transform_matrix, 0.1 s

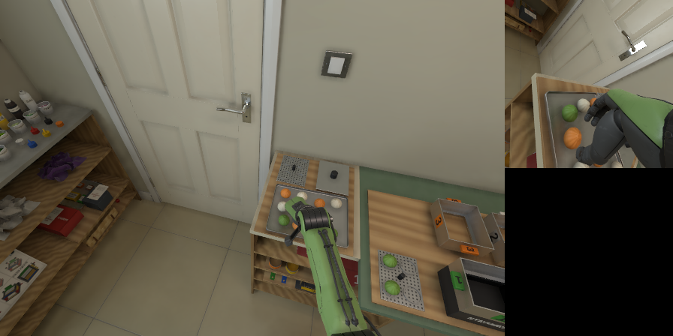R 542 -216 80, 10 -31 -95, 95 30 0, 46, tips 15 16 124, 23 77 125, 6 77 125, -10 41 65. Base. Camera 128 -9 821, 67 -8 -74, -11 -99 0
matrix: -0.286 0.953 0.100 0.542 0.901 0.303 -0.311 -0.216 -0.327 0.001 -0.945 0.080; gripper: 0.046; thumb: 0.015 0.016 0.124; index: 0.023 0.077 0.125; middle: 0.006 0.077 0.125; ring: -0.010 0.041 0.065
base: 0.000 0.000 0.000

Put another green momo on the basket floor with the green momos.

matrix: -0.365 0.922 0.131 0.569 0.869 0.388 -0.309 -0.185 -0.335 0.001 -0.942 0.079; index: 0.023 0.078 0.125
